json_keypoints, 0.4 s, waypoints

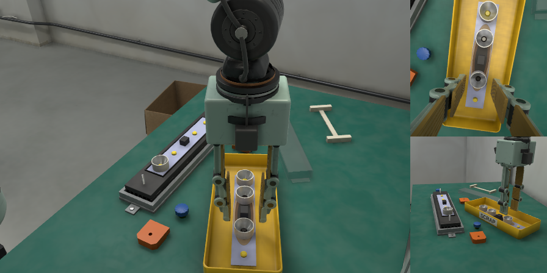R 214 -714 75, 0 0 -100, 41 -91 0, 51. Camera -242 -914 578, 70 42 -57, 49 -87 -4
{"arm": {"points": [214.4, -713.7, 195.2, 199.9, -681.4, 75.2, 228.8, -746.4, 75.2]}}

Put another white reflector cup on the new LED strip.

{"arm": {"points": [214.1, -712.4, 155.9, 199.5, -680.1, 35.9, 228.4, -745.1, 35.9]}}
